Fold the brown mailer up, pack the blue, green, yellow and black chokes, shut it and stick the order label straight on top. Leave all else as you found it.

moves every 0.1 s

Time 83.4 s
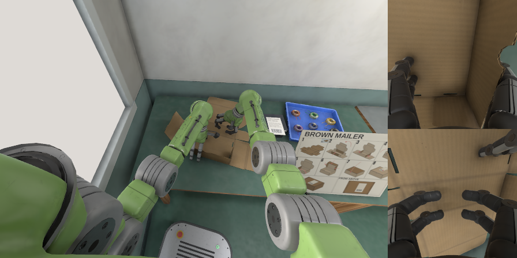C553 R537680385468594511411466531030t518476630i518522630m482522630r482478630e553605302 L504682356499600491470491405126t518574647i518426646m482426646r482576646e471615293

R496515501t500503501i500497501m500497501r500503501e498500505
R498511502t500504500 Lm500512505e501498504
R499509500t500502498i500495498m500495498r500505498
R499504500t500500499i500499500m500499500r500501500 Lr500496502
Rt500501500i500497499m500497499r500503499 Lt501498501m500512504
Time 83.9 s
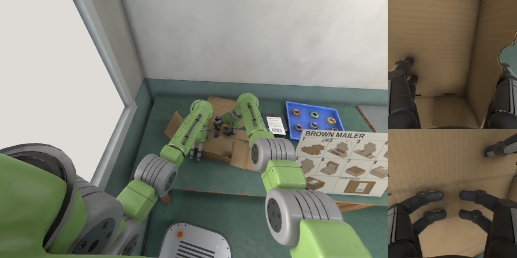C553 R536684385468594511411466531023t518479630i518518630m482518630r482482630e553604304 L504682356499600491470491405126t518574647i518426647m482426647r482575646e471613293

Rt500505499i500492497m500492497r500508497
Rt500501501i500501501m500501501r500499501 Lr500496502
Ri500503501m500503501r500497501 Lr500495501
Lm500512503
Lr500496501
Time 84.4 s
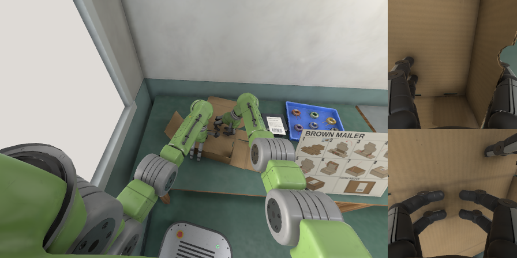C553 R536684385468594512411466531022t518481631i518519630m482519630r482482630e552604304 L504682356499600491470491405126t519574647i518426647m482426647r482572647e471613293

Li500501501
hold
R503496501t500498499i500502500m500502500r500498500 Lr500499501
R509484504502500499500 Lr500499501
R517476507504501497500t500499500r500498500 Lt499497501m500513504r500499501
R526479509505502495500 Li500501500
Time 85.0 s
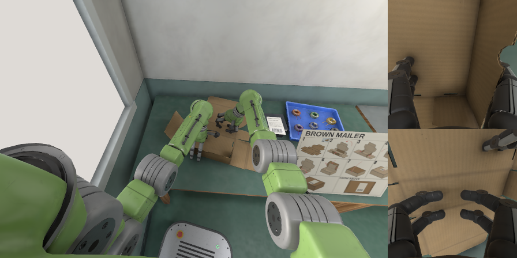C553 R539680386469594514411466531025t518479630i518520630m482520630r482480631e554604302 L505682356499600491470491405126t519574647i518426647m482426646r482574647e471613293

R532486513506503494500 Lr500498501
R534493516507503493500 Lt500498501
R532499516507503493500t500505500i500496500m500496500r500505500
R527504513506502494500t500506500i500495500m500495500
R518505510505502496500i500495500r500505500
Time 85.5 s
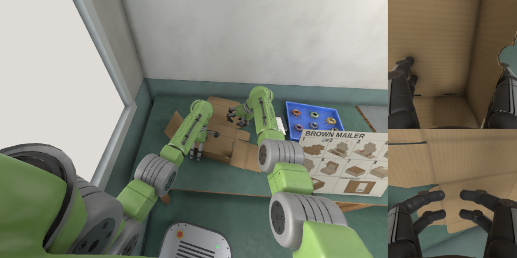C553 R557675394481595526409473532019t518483631i518518630m482518630r482482631e558604303 L504682356499600491470491405126t518573647i518426647m482426646r482574647e471613293

R503503507t500503500i500495500m500495500r500505500 Lm500513505
R492501505t500502500i500495500m500495500r500505500 Lt500497502
R492500502t500502500i500495500m500495500r500505500
Rt500503500i500496500m500496500r500504500 Lt501497501r500497501
Rt500504500
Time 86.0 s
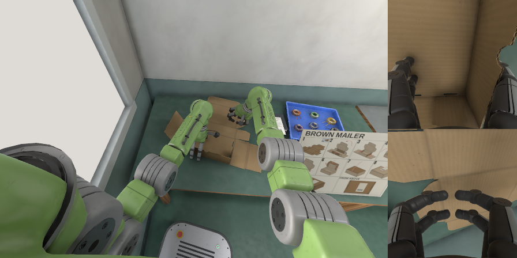C553 R556676397483594529409474532009t518486631i518512631m482512630r482488631e558603303 L505682356499600491470491405126t518573647i518426647m482426647r482574647e471613293

Rt500502499i500495498m500495498r500505498
Rt500500499i500499500m500499500r500501500 Lt500499501r500499500
Rt500501500
hold
R501500499 Lr500500501
Rr500499500 Lr500501500
